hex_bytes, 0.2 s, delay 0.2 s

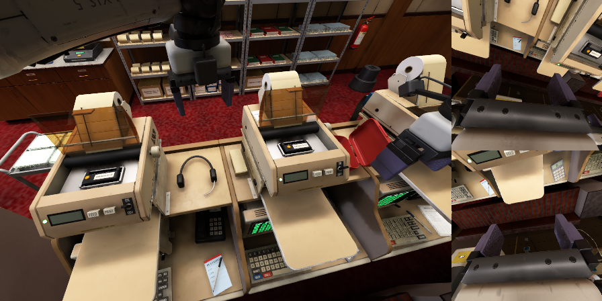R 337 245 182, 0 100 0, 98 0 19, 94. L -44 185 295, 0 100 0, 94 0 34, 85. Base. Camera 650, 0 75 66, 100 0 0

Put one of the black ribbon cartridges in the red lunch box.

8008008008008008000008C36908E580180164A2B8800800800
